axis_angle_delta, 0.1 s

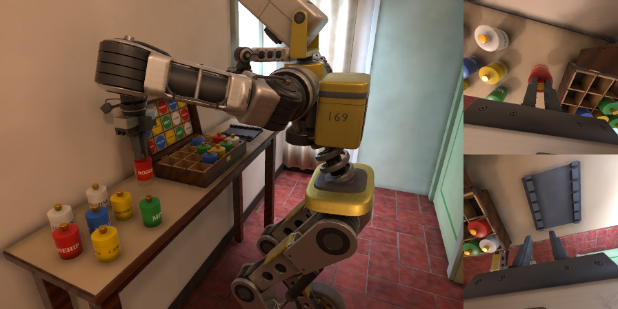R 345 -302 143, 0 0 -100, -1 -100 0, 34. L 443 223 120, 1 0 -100, -2 -100 0, 15. Base. Camera -134 808 436, 41 -83 -39, -90 -43 -3

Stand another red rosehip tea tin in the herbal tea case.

right position: 0.0 0.0 0.0
left position: -3.6 -3.4 1.0; rotation: -0.54 0.83 -0.13 0.4; gripper: 0.0
base: 0.0 0.0 0.0
